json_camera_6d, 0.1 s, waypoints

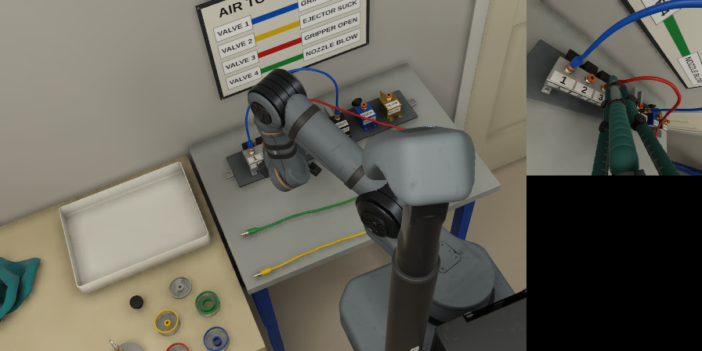R 40 -108 1681, -6 -33 94, -21 -92 -34, 15. Base. Camera 1403, -13 -57 -81
{"arm": {"position": [0.040, -0.108, 1.681], "rotation": [-0.977, 0.214, 0.016, -0.207, -0.919, -0.336], "gripper": 0.015}, "base": [0.000, 0.000, 0.000]}

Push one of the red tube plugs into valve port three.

{"arm": {"position": [0.042, -0.098, 1.692], "rotation": [-0.976, 0.215, 0.015, -0.208, -0.919, -0.334], "gripper": 0.006}, "base": [0.000, 0.000, 0.000]}
